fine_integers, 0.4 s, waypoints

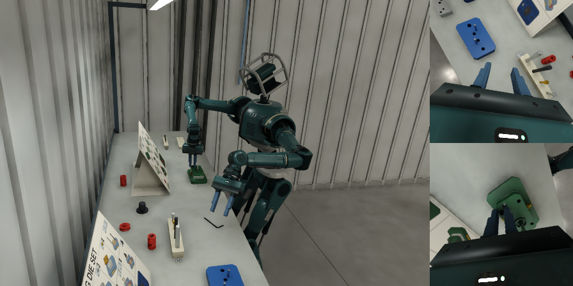R 426 -32 67, 0 1 -100, -87 50 1, 14. L 541 613 179, 48 41 -77, 63 -78 -2, 44. Base. Camera 968 1523 817, -37 -86 -35, -92 38 6
42639,-3203,6699,-15683,27148,159,1364,54064,61268,17927,-25944,-9105,-9211,4399,0,0,0

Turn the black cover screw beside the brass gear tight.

42595,-3153,6699,-7010,30627,151,0,54055,61276,17927,-25943,-9107,-9213,4399,7,-4,-1
